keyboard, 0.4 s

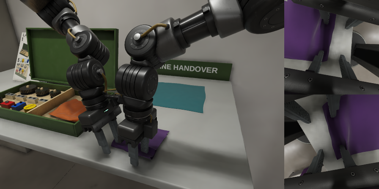R -14 347 364, 0 100 0, 50 0 86, 42. L -94 345 405, 25 96 -14, -51 0 -86, 42. Base. Camera 367, -1 42 91, 100 2 0

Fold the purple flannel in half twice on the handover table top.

R> a1 r11 w3 i1 l1 L> d1 r11 w2 i1 l1
